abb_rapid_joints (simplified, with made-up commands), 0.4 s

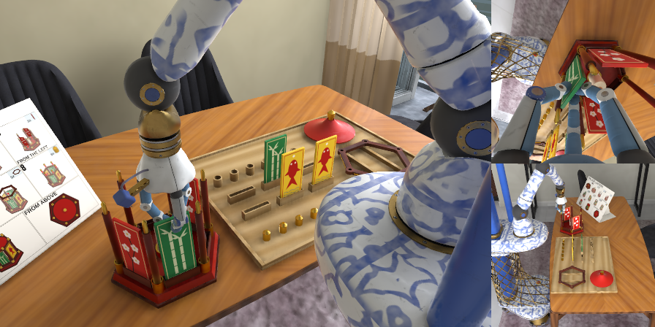R joints -33 33 24 111 -21 39 70, 322 345 913, 0 1 -100, 100 0 0, 0, tips 0 -11 146, 5 5 145, -5 5 145. Torso joints 562. Base. Camera -162 483 1366, 71 -42 -57, -52 -86 -1
MoveAbsJ [-32.9,33.3,24.4,111.4,-20.7,39.0,70.2], v10, fine, tool0;
g_MoveTo 0.3;
Set_thumb [0.0,-10.8,145.8];
Set_index [4.9,4.8,144.8];
Set_middle [-5.0,4.6,145.2];
Set_torso [562.3];
Set_base [0.0,0.0,0.0];

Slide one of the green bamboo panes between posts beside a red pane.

MoveAbsJ [-33.6,34.6,23.6,111.6,-21.5,37.5,70.8], v30, fine, tool0;
g_MoveTo 36.6;
Set_thumb [0.0,18.7,125.2];
Set_index [-26.2,-15.3,113.7];
Set_middle [25.9,-15.4,113.3];
Set_base [0.0,-0.1,0.0];
